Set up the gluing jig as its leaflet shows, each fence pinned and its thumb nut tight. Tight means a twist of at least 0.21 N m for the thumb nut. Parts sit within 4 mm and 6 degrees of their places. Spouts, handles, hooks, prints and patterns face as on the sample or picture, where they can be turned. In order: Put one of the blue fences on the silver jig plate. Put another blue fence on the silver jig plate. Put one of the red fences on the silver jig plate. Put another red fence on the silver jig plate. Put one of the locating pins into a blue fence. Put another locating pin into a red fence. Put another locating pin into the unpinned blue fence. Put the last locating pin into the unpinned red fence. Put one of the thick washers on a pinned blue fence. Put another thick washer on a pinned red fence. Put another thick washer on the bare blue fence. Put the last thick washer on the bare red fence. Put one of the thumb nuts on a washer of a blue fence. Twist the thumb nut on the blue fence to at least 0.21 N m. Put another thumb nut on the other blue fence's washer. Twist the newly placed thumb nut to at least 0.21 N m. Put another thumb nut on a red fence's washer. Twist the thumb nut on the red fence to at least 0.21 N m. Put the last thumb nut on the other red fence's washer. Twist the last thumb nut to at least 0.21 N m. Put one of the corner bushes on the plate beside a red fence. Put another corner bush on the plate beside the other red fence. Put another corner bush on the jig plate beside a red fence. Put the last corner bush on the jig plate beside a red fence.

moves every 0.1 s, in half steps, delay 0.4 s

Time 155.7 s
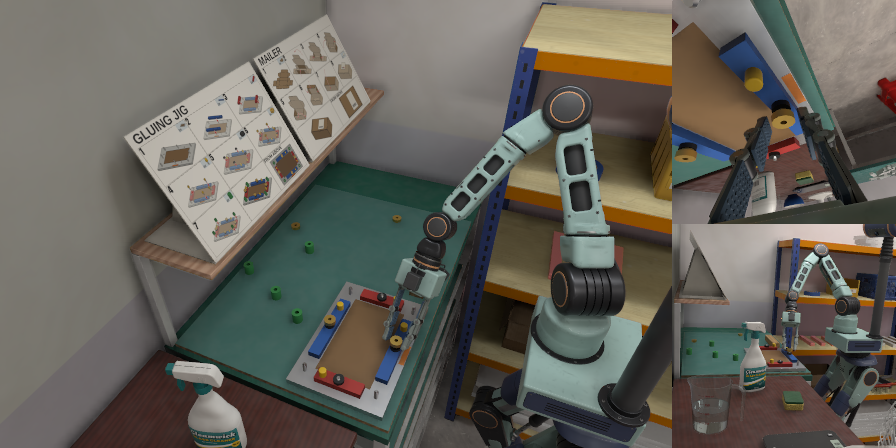C538 R531732435466583456579500439038e615611479

R495496498525426493500
R497496497529418496500
R498498496531414502500
R498500496534406507500
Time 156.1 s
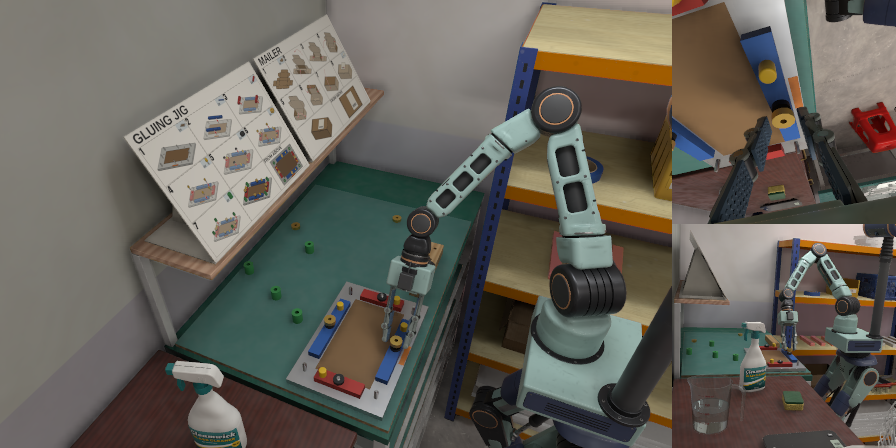C538 R530731435483588456593500464038e608610478

R498502496532402512500
R500504496529402518500
R501506497524414520500
R501504497516432517500
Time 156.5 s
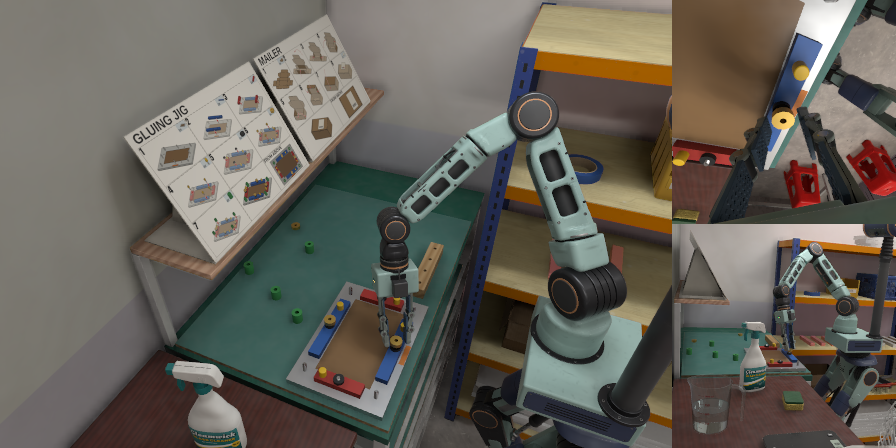C538 R530731434506596474596501528038e595611473

R502502499507462510500
hold
hold
hold
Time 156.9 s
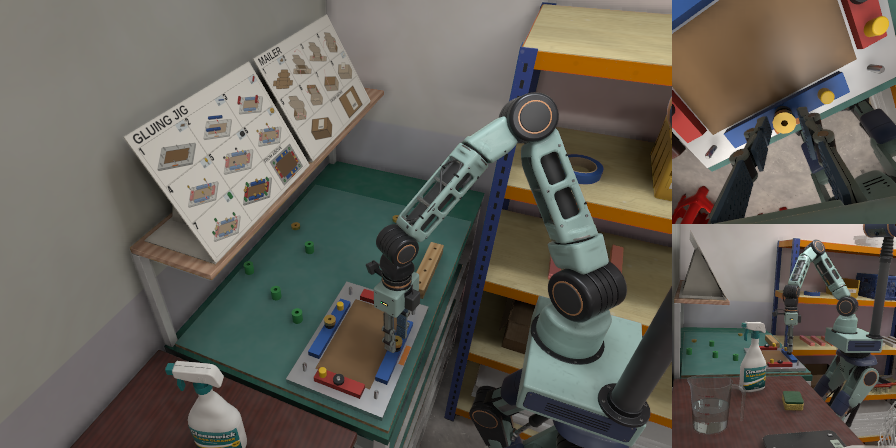C538 R530732434503600498556500583038e590608466

R500500500500528500462
R500500500500558500500
R500500500500584500500
R500500500500602500500
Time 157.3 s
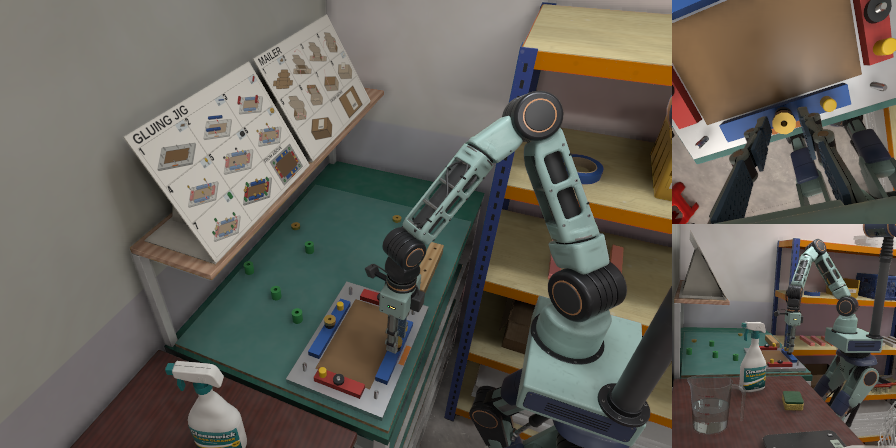C538 R530732434500600500547500588038e591606465

R500500500500612500500
R500500500501614502500
R500500500501614502500
R500500500499616503500
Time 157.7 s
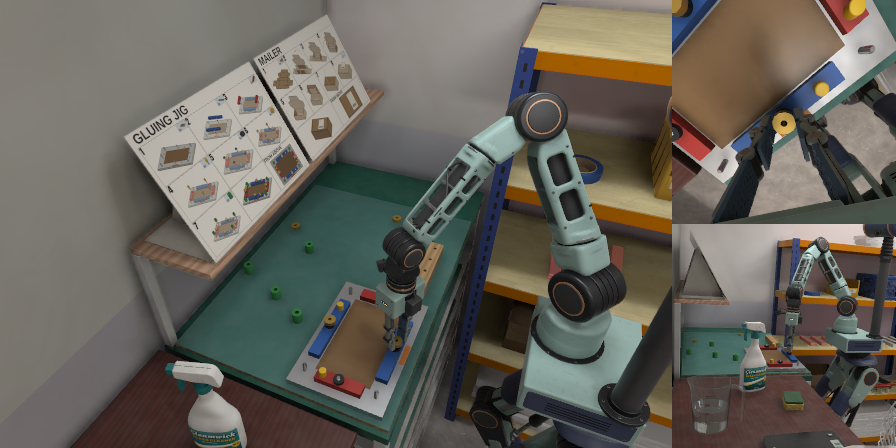C538 R530732434500600500583500556027e591604460

R500500500499616503500
R500500500501614502500
R499500498500616500500
R500500500500616500500
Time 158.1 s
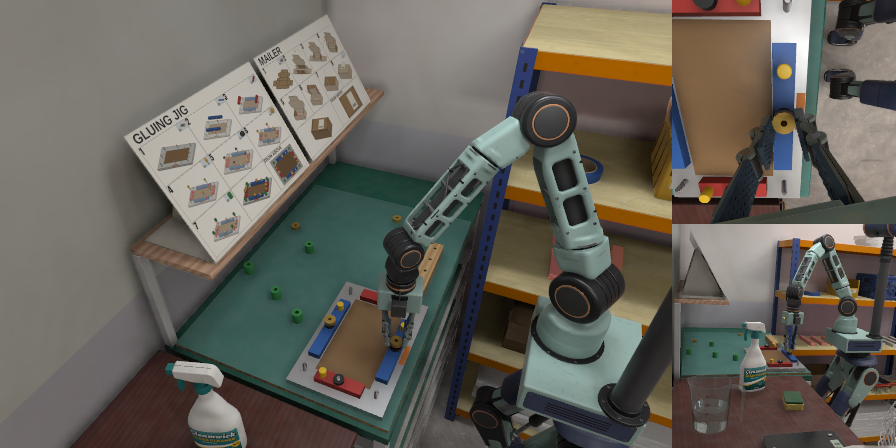C538 R530732434500600500597500474027e590600450

R500500500501616502500
R500500500501616502500
R498500501498616501500
R498500501498616501500
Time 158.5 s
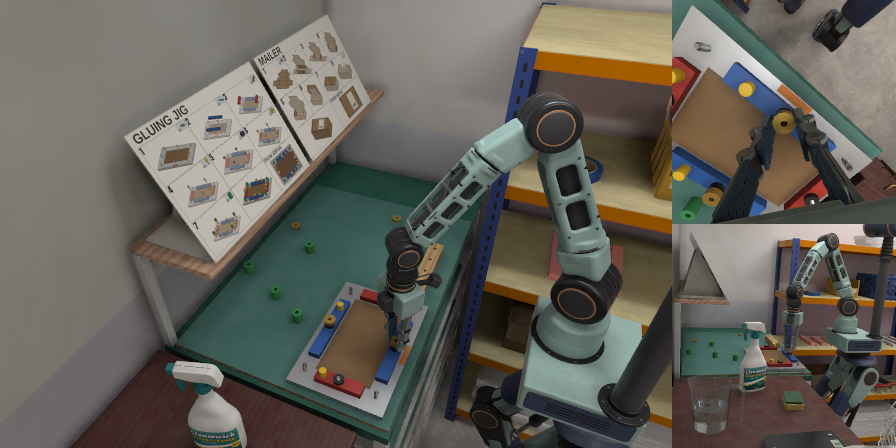C538 R530732434500600500543500410027e590598442

R497500499501616502500
R499500498501616502500
R498500501499614503500
R498500501498616501500
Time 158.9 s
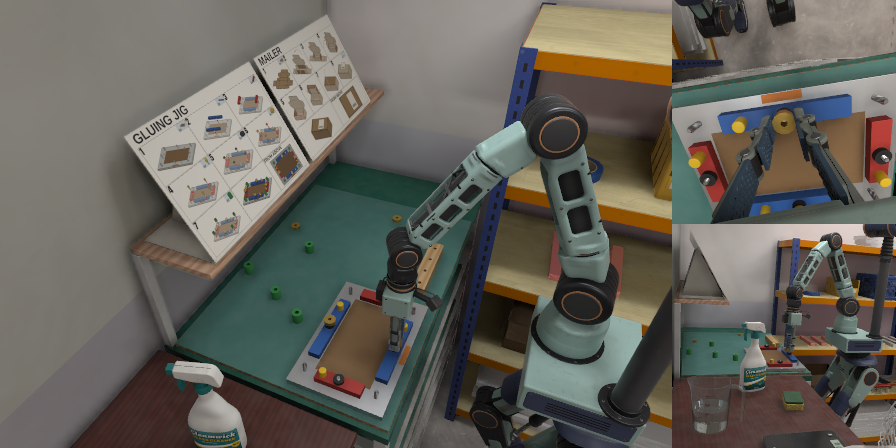C538 R530732434500600500459500409027e589597436

R498500501498616501500e500498489
R498500501501614502500
R498500501501614502500
R498500501499616503500
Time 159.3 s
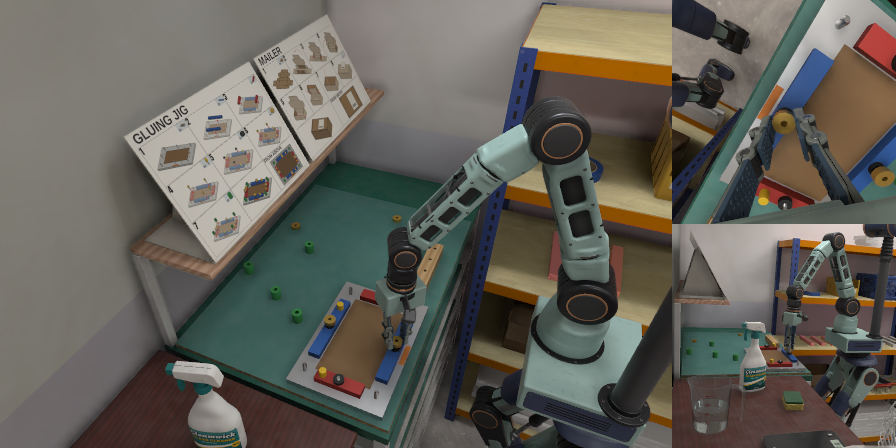C538 R530733434500600500404500473027e588596431

R498500501498616501500
R498500501500612500500
R499500498500598500500
R497500499500578500500
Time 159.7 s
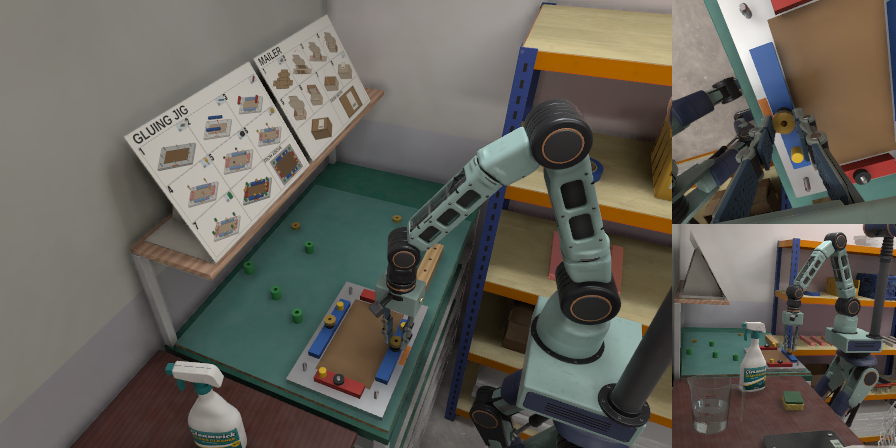C538 R530733434500600500417500556027e588596428

R497500499500546500500
hold
hold
hold
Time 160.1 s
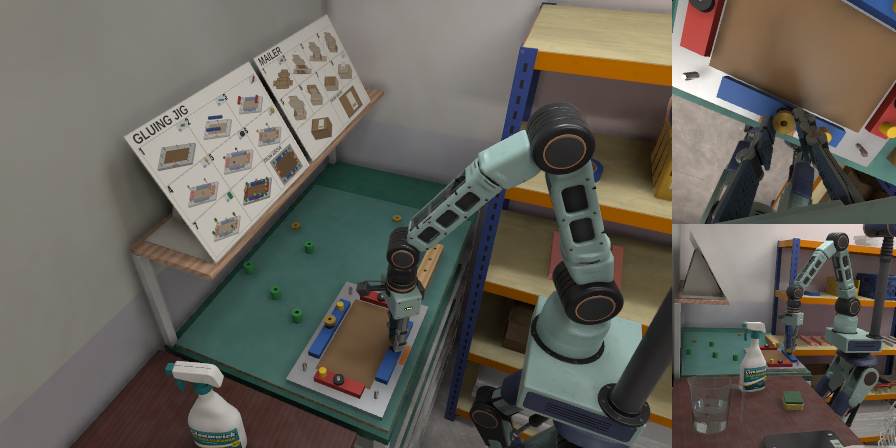C538 R530733434500600500480500598027e587596424

R500500500501474502510
R500500500501444502508
R500498500500420500500
R500498500500402500500
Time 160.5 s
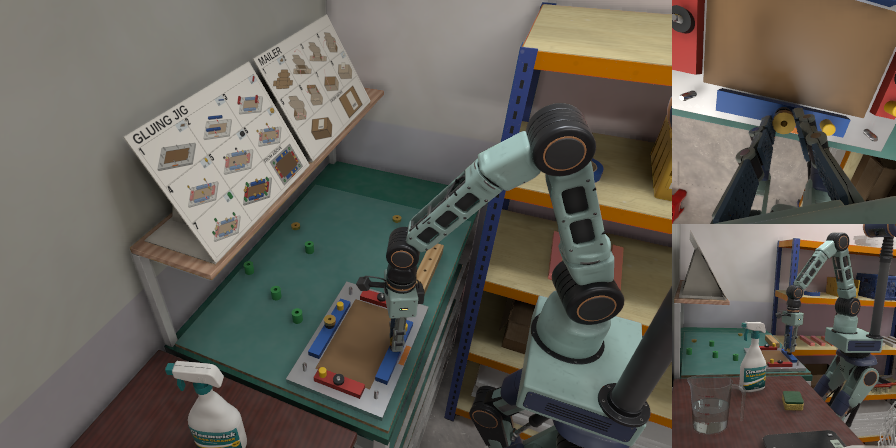C538 R530733434500600500494500600027e587596423

R500500500502392499500
R502500499502390499500
R502500499500390500500e502500525
R502500499500390500500
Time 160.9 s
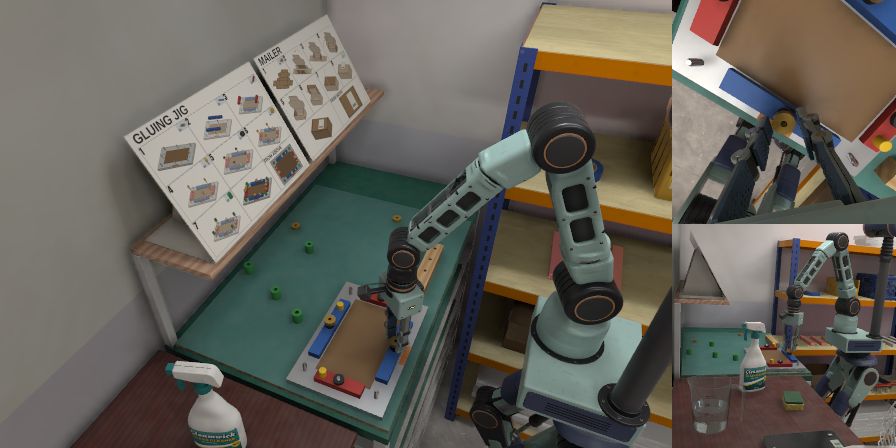C538 R530732434500600500451500587035e588596425

R501502502502390499500
R500502500502390499500
R500500500500388500500
R500500500499390498500
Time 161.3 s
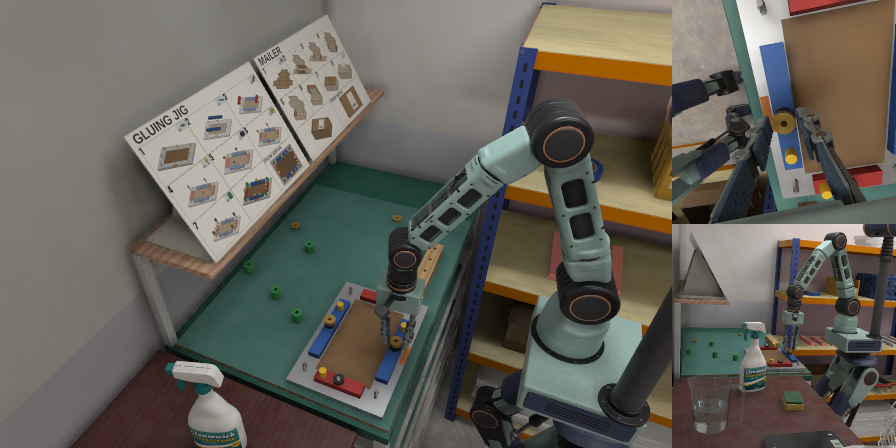C538 R530732434499600500403500523035e588596429

R500500500502390499500
R500500500502390499500
R502500499500390500500
R500500500500392500500e504506529
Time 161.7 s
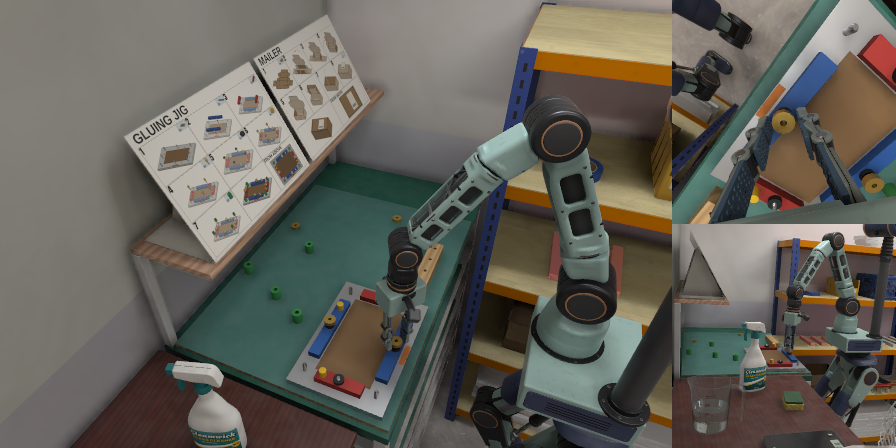C538 R530732434499600500417499444035e589596433

R498500501502392499500
R498500501502388499500
R500500500499392498500
R500500500499390498500
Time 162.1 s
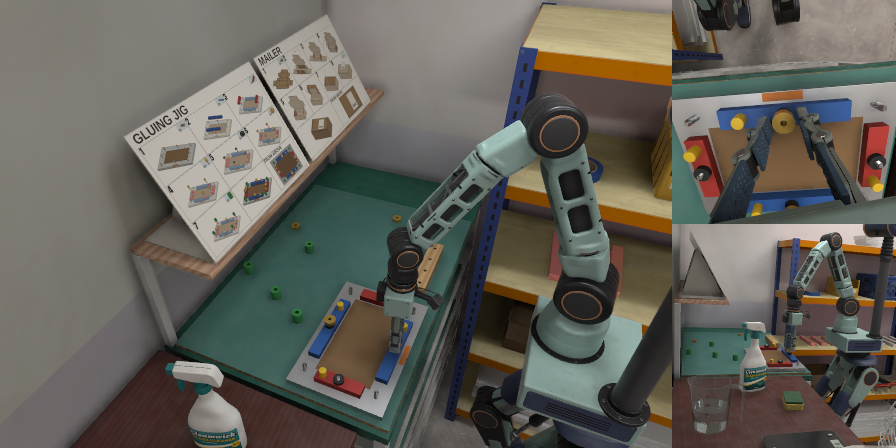C538 R530732434499600500485500401035e589596437

R500500500502392499500
R500500500502390499500
R500500500500390500500e504512540
R500500500500390500500
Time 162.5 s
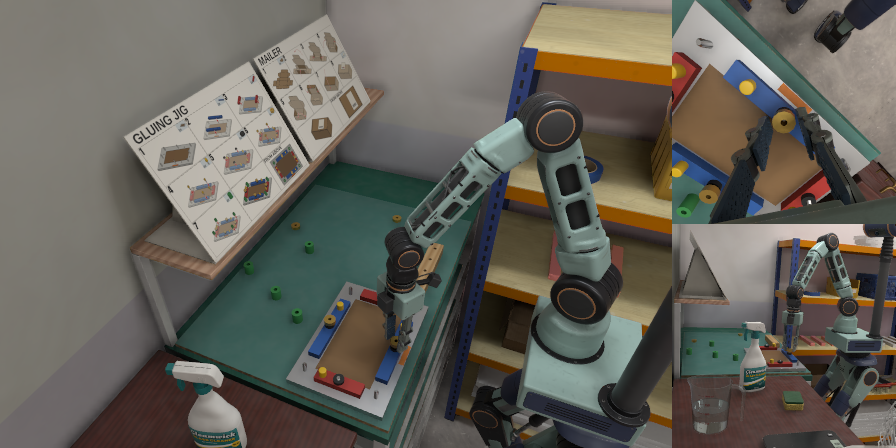C538 R530732434500600500563500422035e590598443

R500500500500390500500
R500502500502390499500
R500502500502392499500
R500500500499394498500e501526552
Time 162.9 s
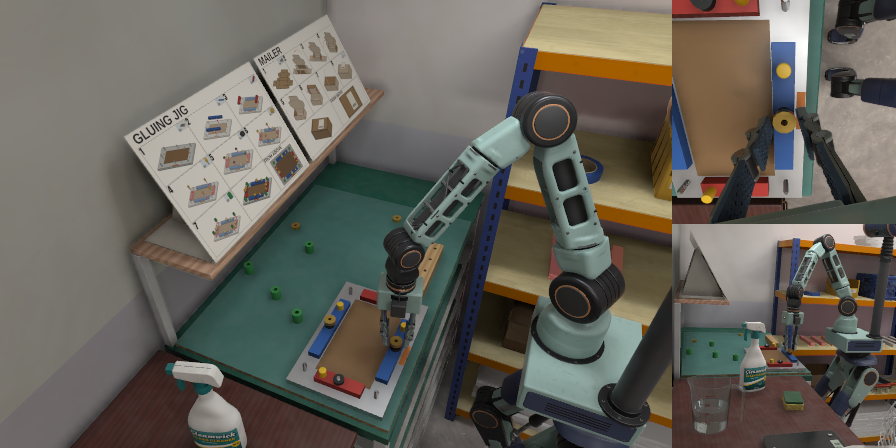C538 R530732434500600500600500493035e590599449

R500500500499410498500
R500500500500426500500
R499500498500458500500
R500500500
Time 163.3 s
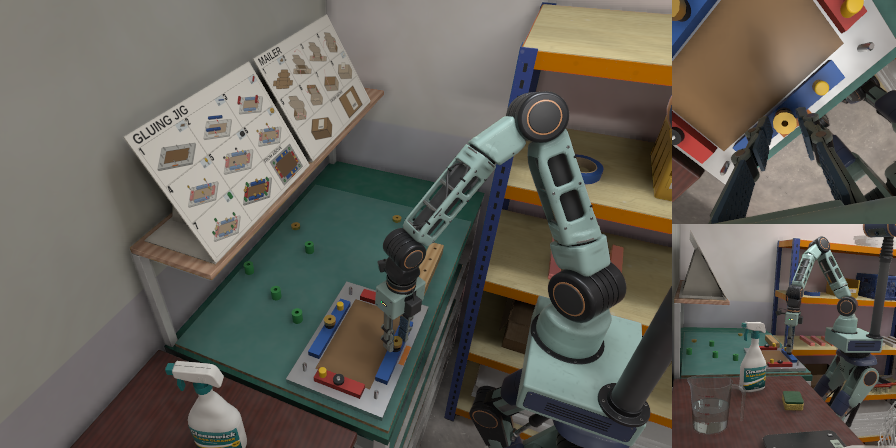C538 R530732433500600500573500569035e591603458

hold
R500500500500500500500
hold
R500500500500504500465
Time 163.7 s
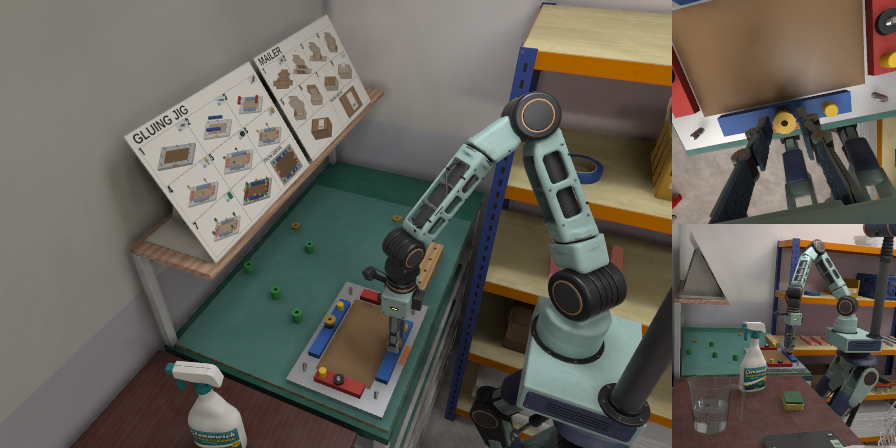C538 R530732433500600500536500593035e591607466

R500500500500526500500
R500500500500552500500
R500500500500578500500
R500500500501596502500
R500500500501606502500
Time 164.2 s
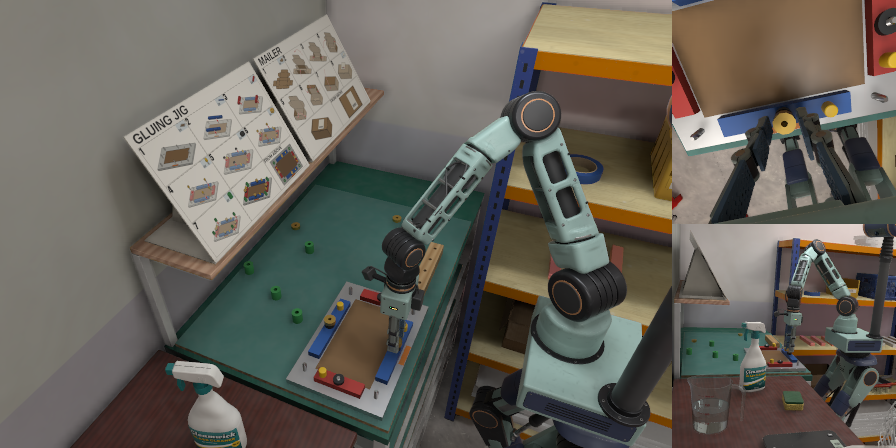C538 R530732434500600500539500592033e591607466

R499500498500608500500
R499500498498608501500
R499500498499608503500
R499500498501610502500
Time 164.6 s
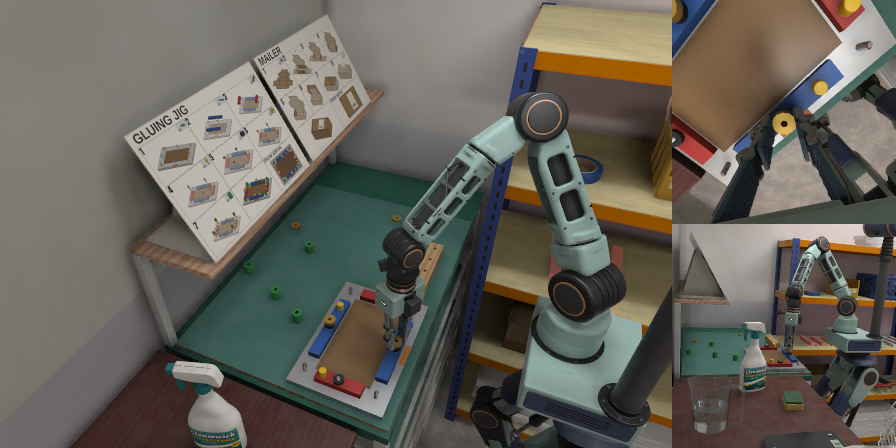C538 R530732434500600500585500552027e591603458

R499500498501610502500
R499500498501610502500
R499500498501608502500
R497500499499610503500
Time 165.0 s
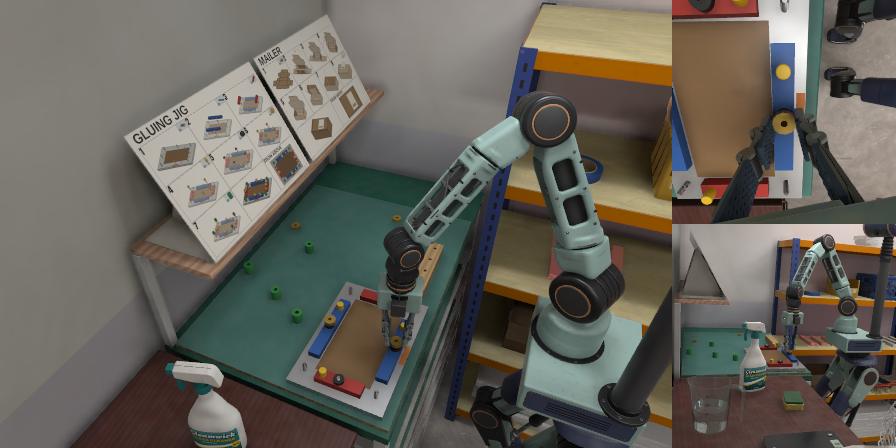C538 R530732434500600500596500473027e590599449

R497500499499612503500
R497500499501610502500
R497500499500608500500e499498483
R497500499498610501500
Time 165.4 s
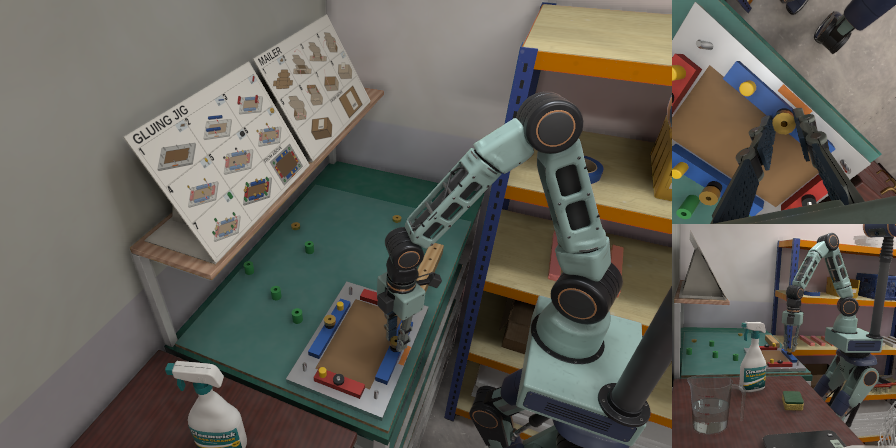C538 R530733434500600500545500411027e589597442

R498500501499610503500
R498500501501610502500
R498500501499610503500
R498500501498610501500
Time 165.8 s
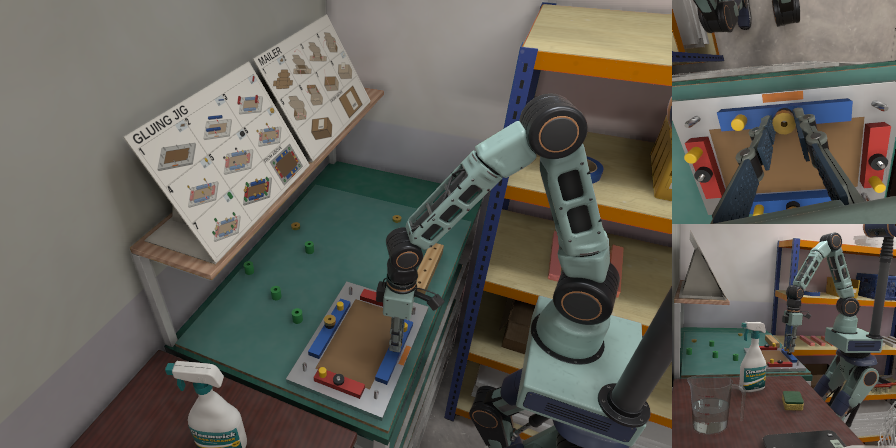C538 R530733434500600500465500406027e589597437

R498500501500608500500
R498500501501610502500
R498500501501608502500
R498500501500610500500
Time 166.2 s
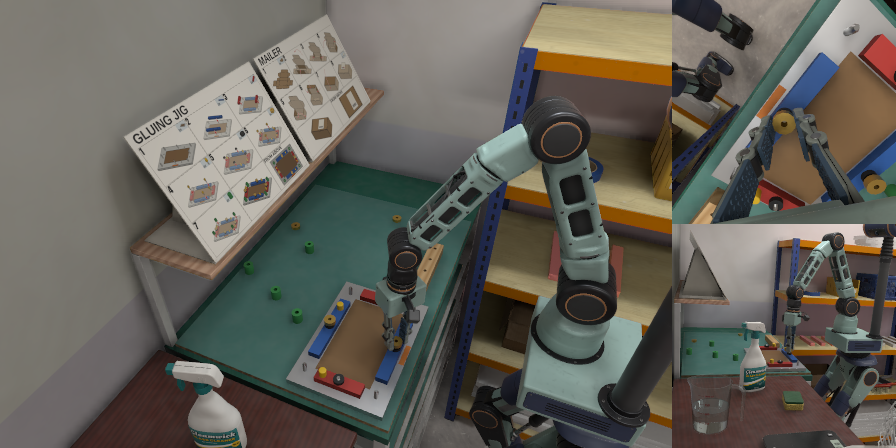C538 R530733434500600500408500462027e588596432

R498500501498612501500
R500500500499608503500
R500500500500606500500
R500500500500594500500
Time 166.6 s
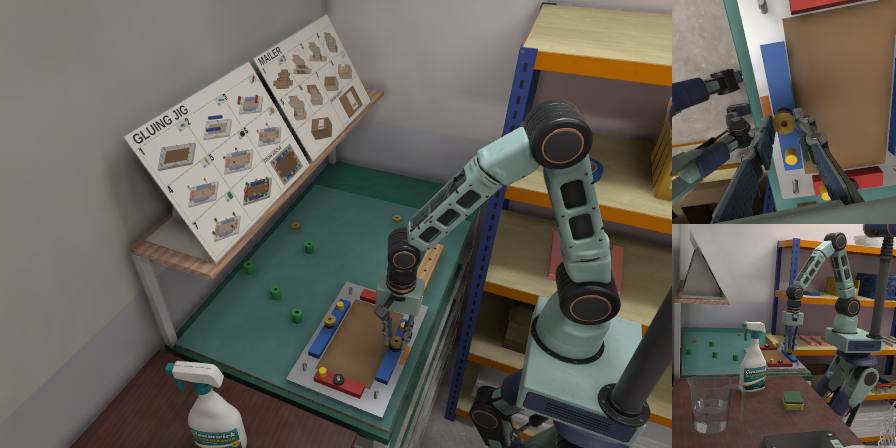C538 R530733434500600500409500542027e588596428

R500500500500574500500
R500500500500542500500
R500500500500516500500
hold
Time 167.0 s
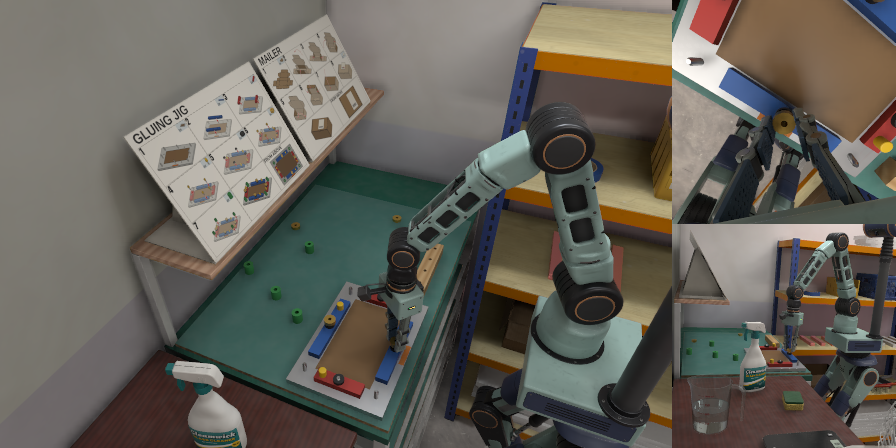C538 R530733434500600500467500594027e587596425

hold
R500500500500474500510
R500500500500446500508
R500500500500420500500
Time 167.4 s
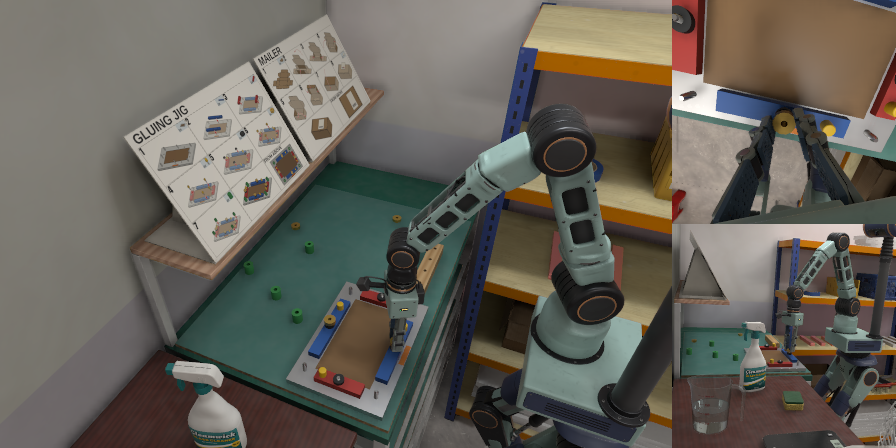C538 R530733434500600500493500600027e587596423

R500500500500402500500e503498523
R500500500500392500500
R500500500502390499500
R500500500502392499500
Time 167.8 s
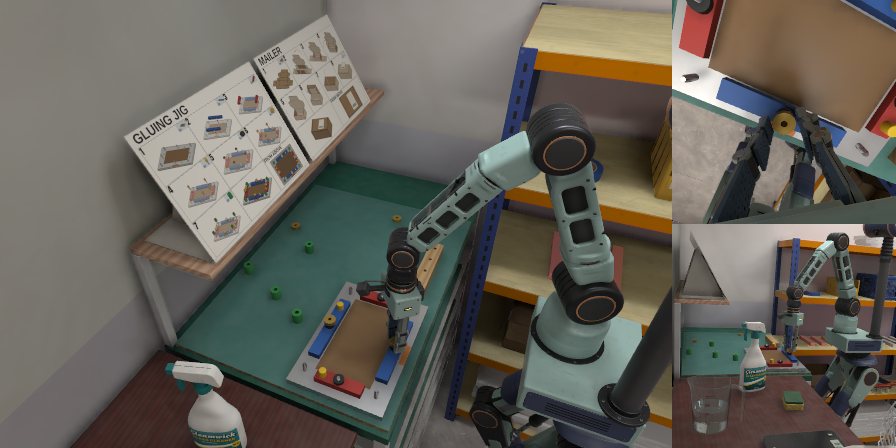C538 R530733434500600500467500595035e587596424

R500500500500392500500
R502500499500392500500
R502500499500392500500
R500500500500388500500
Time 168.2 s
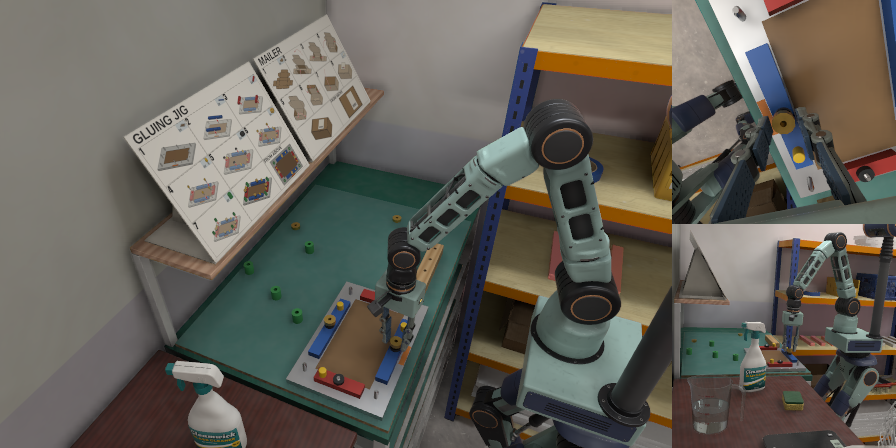C538 R530733434500600500409500542035e588596428

R501500502502388499500
R500500500502392499500e502502525
R500500500502390499500
R501500502500392500500
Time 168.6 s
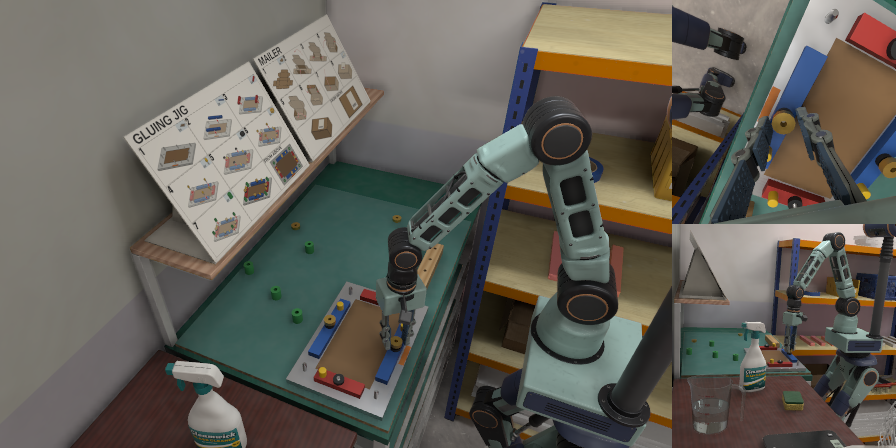C538 R530733434500600500408500462035e588596431

R500500500499390498500
R500500500501392497500
R500502500502390499500
R500500500500392500500
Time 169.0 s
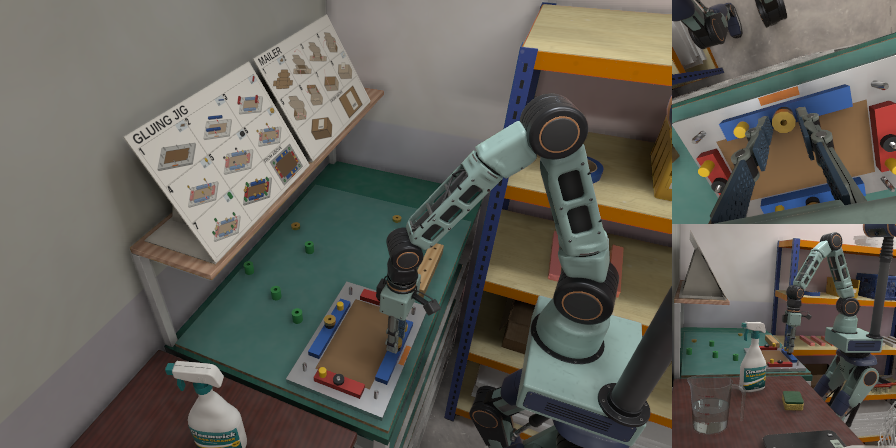C538 R530733434499600500466500406035e589596436

R500500500500388500500e504508533
R498500501500388500500
R500502500502390499500
R500500500502390499500
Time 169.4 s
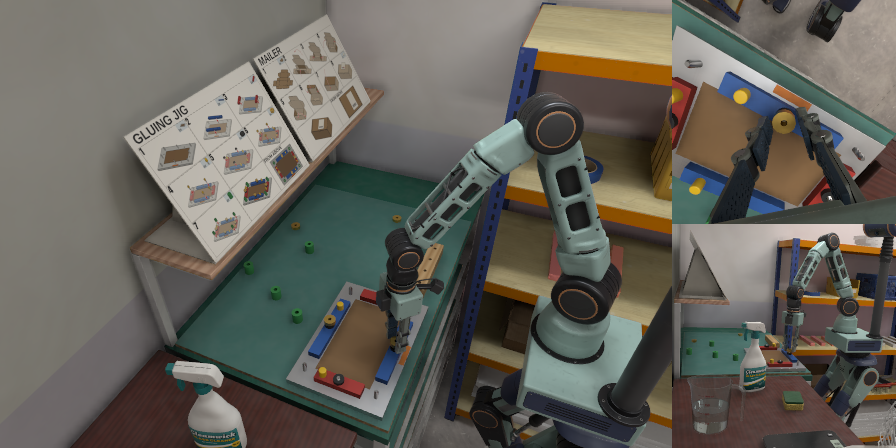C538 R530733434500600500545500411035e589597441

R500500500499388498500
R500500500499390498500e503518547
R500500500500392500500
R500500500502392499500
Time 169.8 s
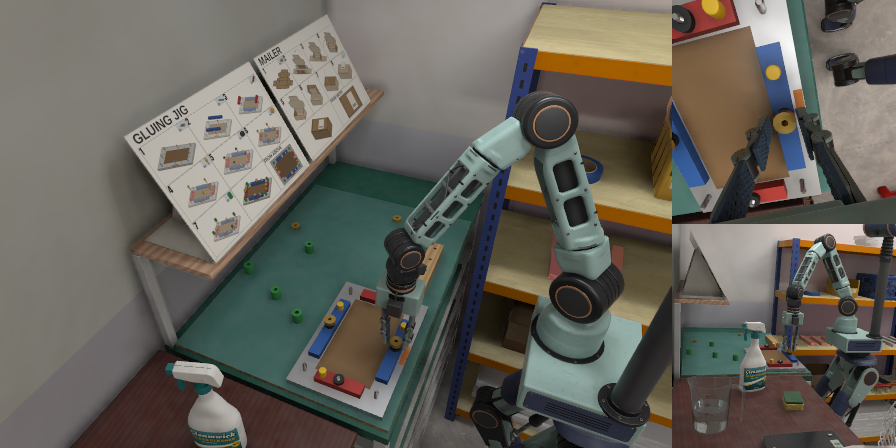C538 R530733434500600500596500473035e590599448

R500500500502396499500
R497500499500408500500
R500500500499424498500
R500500500500456500500
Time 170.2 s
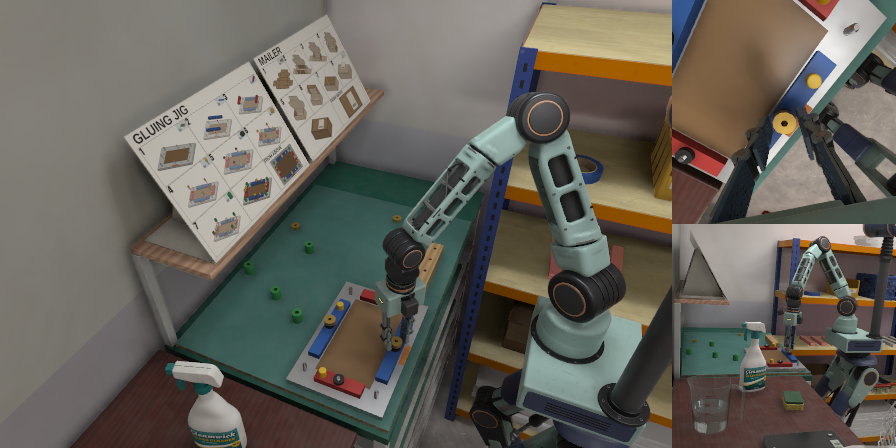C538 R530732434500600500585500552035e591602457

hold
hold
R500500500500526500465
R500502500500554500500
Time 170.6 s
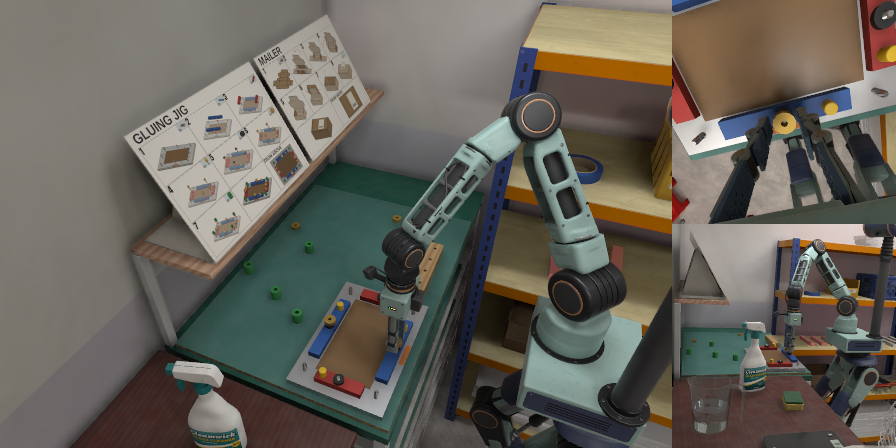C538 R530732434500600500537500593035e591607465

R502500499500580500500
R502500499498598501500
R499500498498606501500
R499500498500608500500
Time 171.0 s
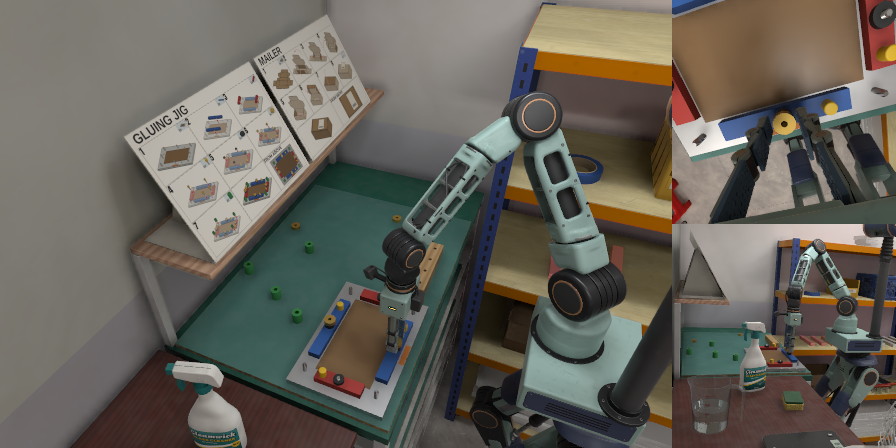C538 R530732434500600500547500588033e591606464

R499500498501608502500e499484463
R499500498501610502500
R499500498499612503500
R499500498499608503500
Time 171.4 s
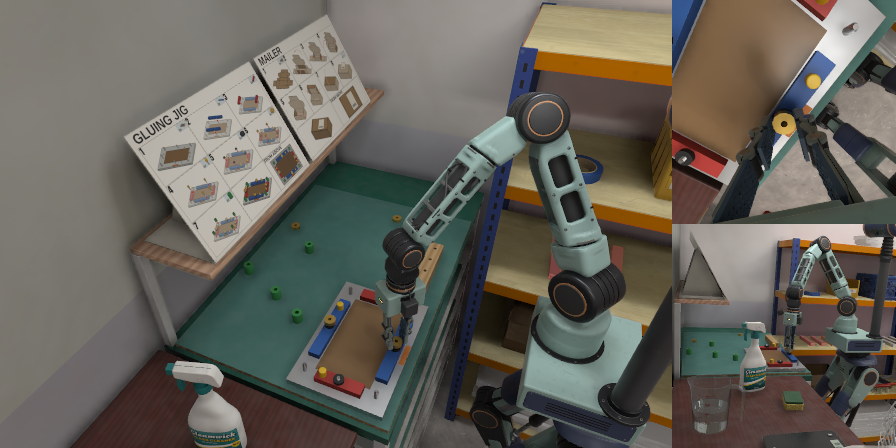C538 R530733434500600500594500534027e590602456

R499500498499610503500
R499500498498612501500
R497500499500610500500
R497500499501610502500
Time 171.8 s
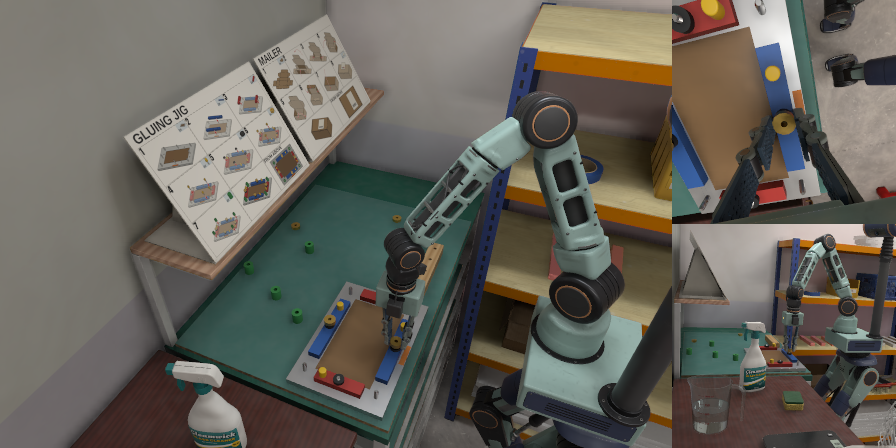C538 R530733434500600500589500454027e590599448

R497500499499610503500
R497500499499608503500
R497500499498610501500
R497500499498612501500
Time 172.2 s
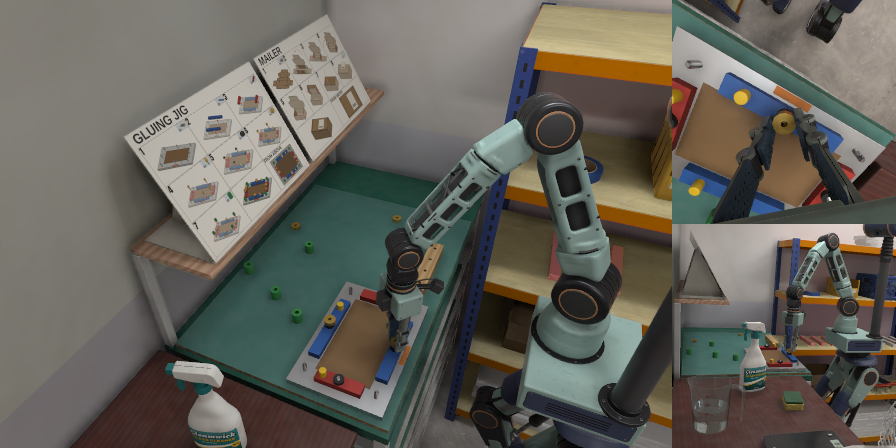C538 R530733434500600500526500403027e589597441

R497500499499610503500
R498498501501608502500
R498498501498608501500
R498498501498610501500
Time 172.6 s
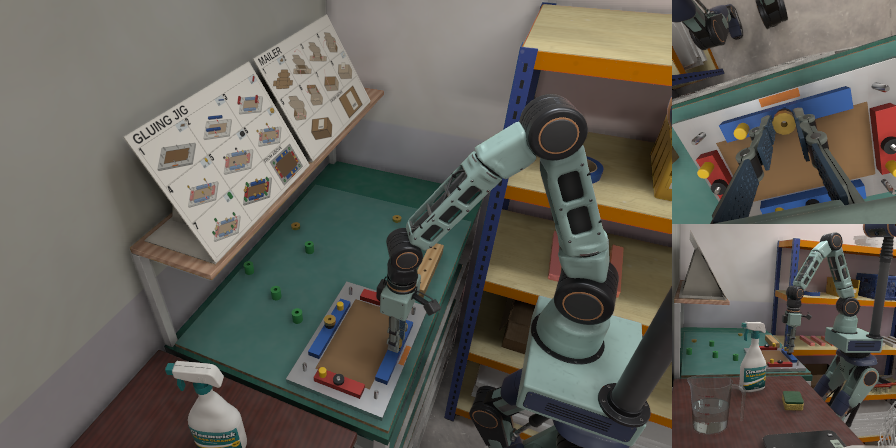C538 R530733434500600500446500416027e588597436

R498498501501610502500
R498498501501610502500
R498498501500610500500
R500498500500608500500
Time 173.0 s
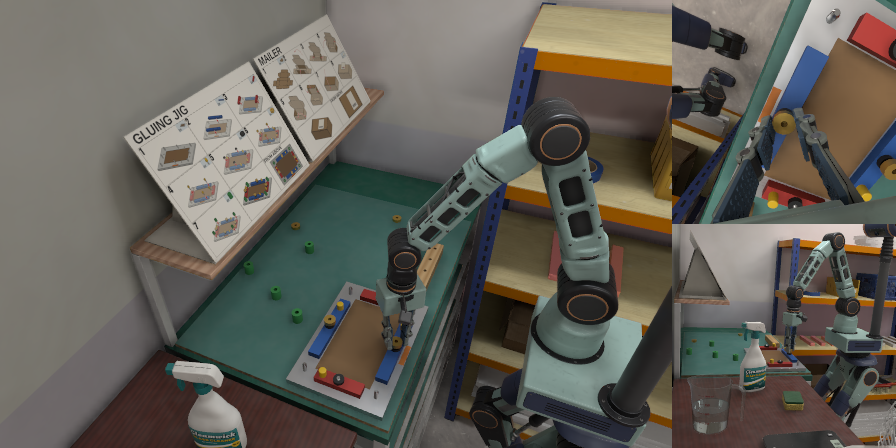C538 R530733434500600499402500482027e588596431

R500498500498610501500
R500498500498606501500
R500498500500594500500e499500494
R500498500500576500500
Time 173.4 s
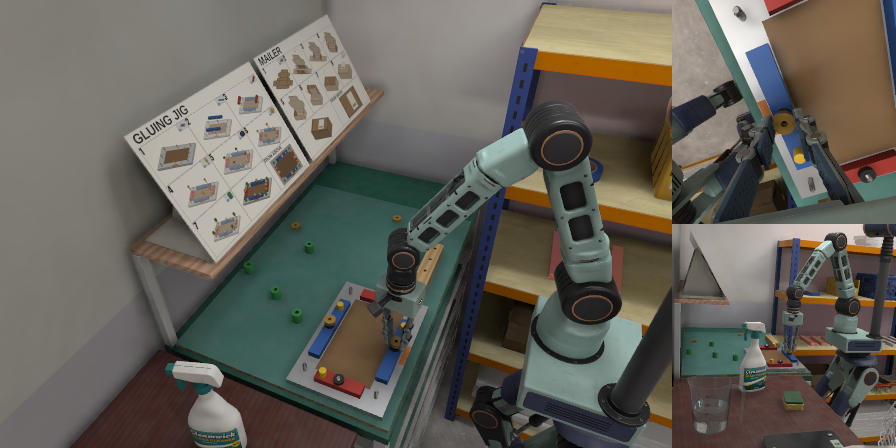C538 R530733434500600500420500560027e587596427

R500498500500542500500
R500498500500514500500
hold
hold
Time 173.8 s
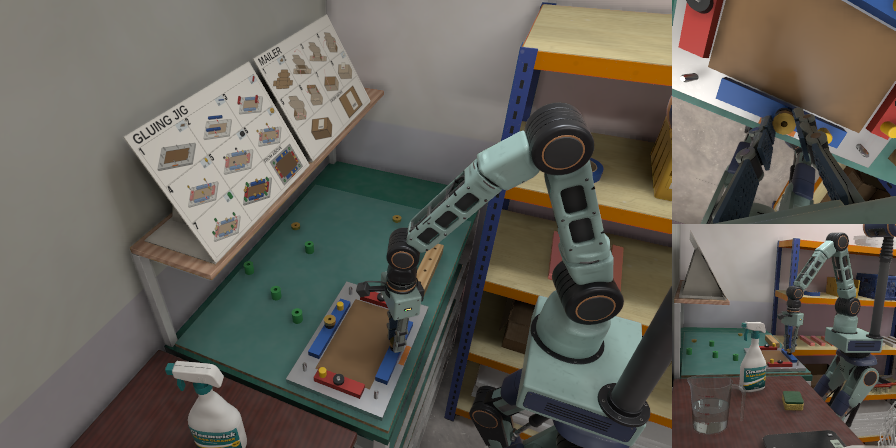C538 R530733434500600500481500598027e587596424

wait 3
R499498498
hold
hold
R499498498500474500510
R499498498500444500508
R500498500500420500500
R503500501500402500500
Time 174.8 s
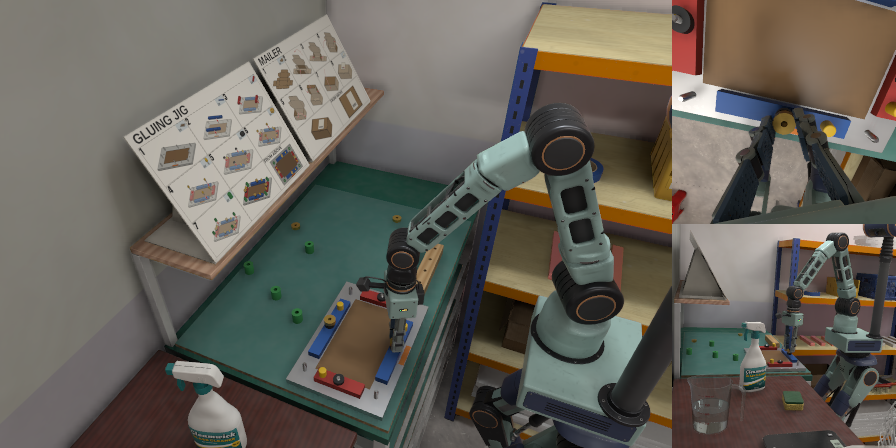C538 R530733434500600500493500600027e587596424

R502500499502394499500
R500500500502390499500
R500500500500390500500
R501500502500390500500
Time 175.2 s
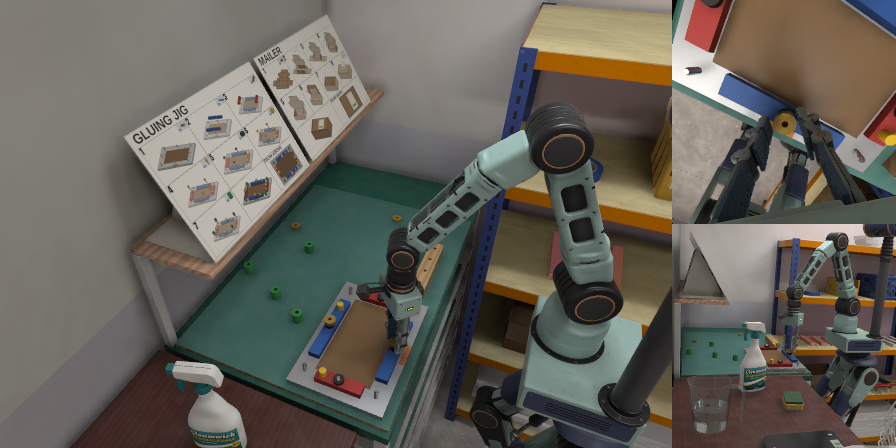C538 R530733434500600500459500591035e587596425

R500500500500390500500
R500500500500390500500
R500500500502390499500
R502500499502390499500
